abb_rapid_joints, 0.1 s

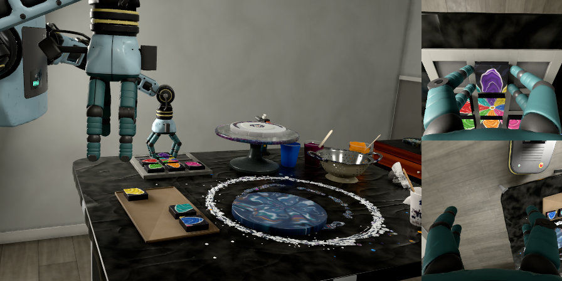R joints -57 80 84 121 99 -115 -67, 319 -428 309, 0 0 -100, 0 100 0, 112, tips 19 -66 131, 19 66 131, -19 66 131, -19 -66 131. L joints 65 79 -89 79 -90 66 14, 419 528 27, 0 0 -100, 97 25 0, 60, tips 19 38 131, 19 -38 131, -19 -38 131, -19 38 131. Torso joints 680. Base. Camera 365 -987 440, 15 96 -23, 99 -14 6
T_ROB_R: MoveAbsJ [-57.1,80.3,83.9,120.7,99.4,-115.3,-66.6], vmax, fine, tool0;
T_ROB_R: g_MoveTo 111.7;
T_ROB_R: Set_thumb [18.6,-65.9,131.2];
T_ROB_R: Set_index [18.6,65.7,131.2];
T_ROB_R: Set_middle [-18.6,65.7,131.2];
T_ROB_R: Set_ring [-18.6,-65.7,131.2];
T_ROB_L: MoveAbsJ [64.7,79.2,-89.2,79.2,-90.0,65.6,14.4], vmax, fine, tool0;
T_ROB_L: g_MoveTo 60.1;
T_ROB_L: Set_thumb [18.6,38.3,130.8];
T_ROB_L: Set_index [18.6,-38.0,130.9];
T_ROB_L: Set_middle [-18.6,-38.0,130.7];
T_ROB_L: Set_ring [-18.6,38.2,130.9];
Set_torso [679.8];
Set_base [0.0,0.0,0.0];

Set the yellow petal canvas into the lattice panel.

T_ROB_L: MoveAbsJ [65.3,80.0,-88.8,80.1,-90.1,66.6,14.5], vmax, fine, tool0;
T_ROB_L: g_MoveTo 60.7;
T_ROB_L: Set_thumb [18.6,38.4,130.8];
T_ROB_L: Set_index [18.6,-38.3,130.9];
T_ROB_L: Set_middle [-18.6,-38.3,130.7];
T_ROB_L: Set_ring [-18.6,38.5,130.9];
Set_base [-0.2,0.1,0.0];
